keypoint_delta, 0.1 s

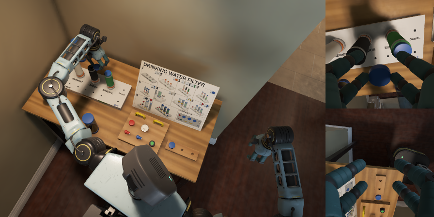R 471 1010 274, 0 100 0, -27 0 -96, 38, tips 19 -27 131, 19 28 131, -19 27 131, -19 -27 131. L -250 1087 743, 1 100 -1, 86 -1 -51, 44, tips 18 31 131, 19 -30 131, -19 -23 130, -19 24 131. Base. Camera 1322, 7 91 42, 100 -8 0

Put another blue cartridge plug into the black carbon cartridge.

R500500500499500496501500505t500500500i500500500m500501500 L461505529493501504501499499i500500500m500506498r500494499 B500500500
